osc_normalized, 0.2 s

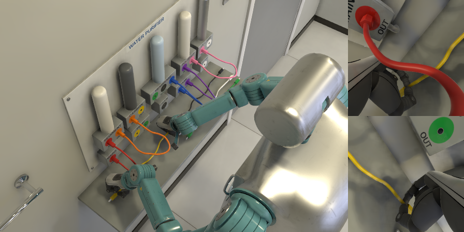R 512 -115 919, 0 -26 -97, 100 2 0, 0, tips 19 35 106, 20 51 108, 6 45 63. L 495 225 918, -5 26 -96, -98 -18 1, 0, tips 20 -37 107, 22 -53 109, 6 -44 63. Base. Camera -44 585 2273, 35 -47 -81, -80 -61 0

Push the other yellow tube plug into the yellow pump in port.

[-0.002, 0.002, 0.031, 0.000, 0.000, 0.000, 1.00, -0.006, -0.035, 0.017, -0.010, 0.062, 0.023, 0.000, -0.005, 0.031, 0.000, 0.000, 0.000, 0.000, 0.000, 0.000, 1.00, 0.000, 0.000, 0.000, 0.000, 0.000, 0.000, 0.000, 0.000, 0.000, 0.000, 0.000, 0.000]
